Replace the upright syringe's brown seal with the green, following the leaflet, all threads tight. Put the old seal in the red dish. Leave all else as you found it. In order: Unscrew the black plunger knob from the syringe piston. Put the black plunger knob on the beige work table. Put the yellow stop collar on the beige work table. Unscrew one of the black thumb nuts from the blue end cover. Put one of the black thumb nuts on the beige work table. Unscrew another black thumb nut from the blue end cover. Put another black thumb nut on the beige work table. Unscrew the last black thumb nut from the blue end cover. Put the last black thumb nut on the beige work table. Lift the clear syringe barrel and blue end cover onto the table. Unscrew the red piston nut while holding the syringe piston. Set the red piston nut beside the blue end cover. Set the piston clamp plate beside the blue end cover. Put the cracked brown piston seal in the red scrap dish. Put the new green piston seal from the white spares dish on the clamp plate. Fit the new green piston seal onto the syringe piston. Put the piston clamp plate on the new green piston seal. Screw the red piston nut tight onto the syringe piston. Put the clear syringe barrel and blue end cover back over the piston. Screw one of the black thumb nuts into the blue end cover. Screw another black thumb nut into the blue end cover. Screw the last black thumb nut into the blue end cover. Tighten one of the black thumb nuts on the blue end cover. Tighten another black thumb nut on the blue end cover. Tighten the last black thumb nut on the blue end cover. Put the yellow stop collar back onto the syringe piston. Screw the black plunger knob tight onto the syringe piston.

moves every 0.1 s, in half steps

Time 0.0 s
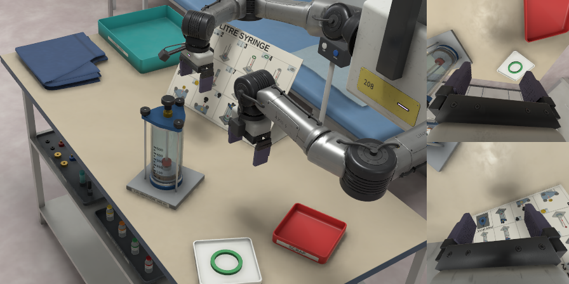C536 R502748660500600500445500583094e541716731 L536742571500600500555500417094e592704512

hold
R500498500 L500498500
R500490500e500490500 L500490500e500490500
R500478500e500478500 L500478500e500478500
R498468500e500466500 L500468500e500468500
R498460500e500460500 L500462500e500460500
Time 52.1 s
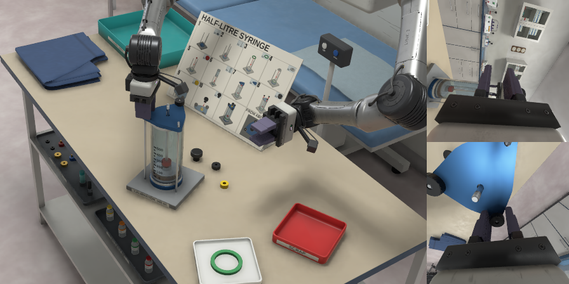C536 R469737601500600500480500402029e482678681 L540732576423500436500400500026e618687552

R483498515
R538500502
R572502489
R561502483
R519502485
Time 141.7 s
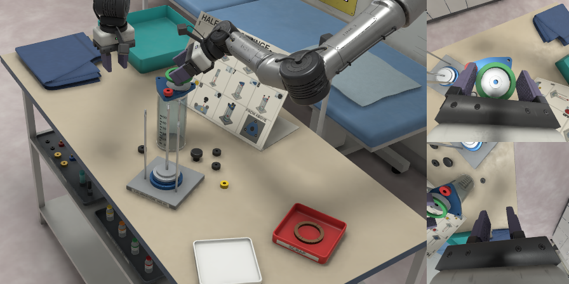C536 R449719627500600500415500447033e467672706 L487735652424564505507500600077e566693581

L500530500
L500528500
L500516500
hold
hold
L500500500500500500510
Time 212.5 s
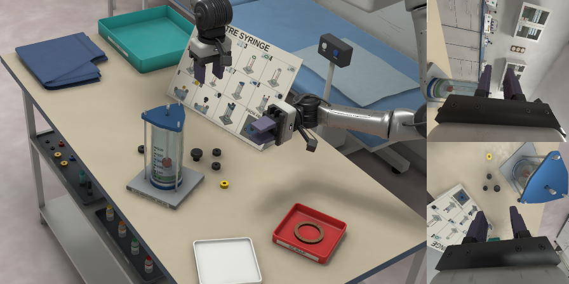C536 R513721620499600500415499447044e474670692 L540732577423500436500400500026e649713576

R563578519502502498500
R541594512
R518604505500500500500
R506606504
R502606502
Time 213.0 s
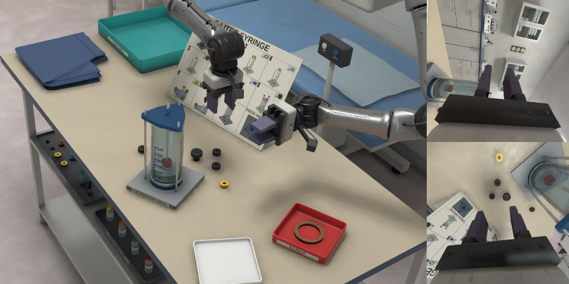C536 R520746622500600501415500447044e480684692 L540732577423500436500400500026e649713576

R500608500
R500608500e528542497
R498606500e530538495
R498600500e534538493
R500592500e534538493
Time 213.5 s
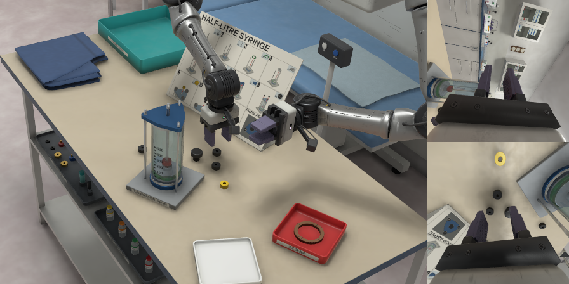C536 R520774622500600501415500447044e489695691 L540732577423500436500400500026e649713576

R502578500
R500558502
R498530500
R498510500
hold
hold
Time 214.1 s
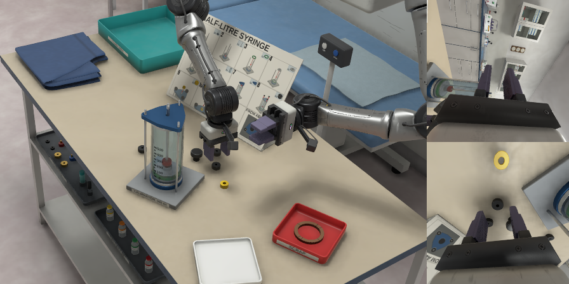C536 R520784622500600500415500447044e494701690 L540732577423500436500400500026e649714576

R500510500
R500522498
R502536498
R502544500
R502544502
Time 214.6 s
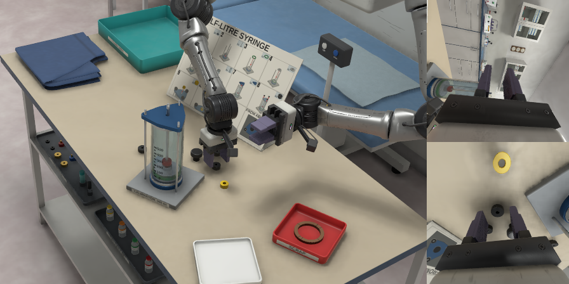C536 R520791622500600500415500447044e497704689 L540732577423500436500400500026e649714576

R500538500
R500522500
R500508500
hold
R498500500500500500468
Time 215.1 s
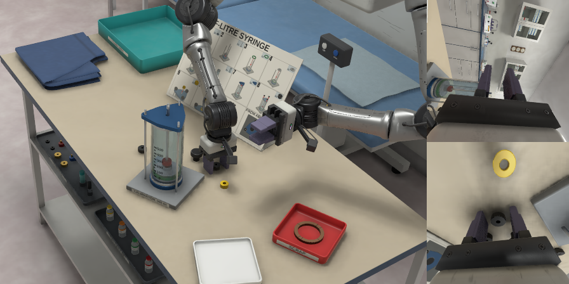C536 R521796622500600500415500447044e500706688 L540732577423500436500400500026e649714576

hold
hold
hold
hold
hold
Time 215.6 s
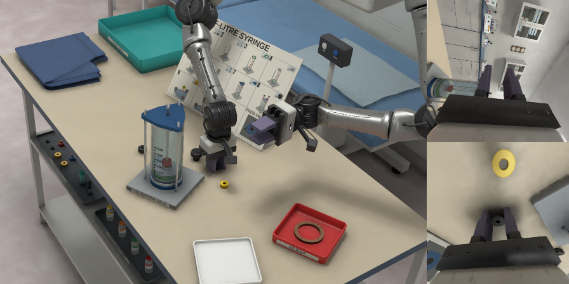C536 R520796622500600500415500447025e500706688 L540732577423500436500400500026e649714576

hold
hold
R500472500
R500444500
R498422498e458464512
R500410498e456460510
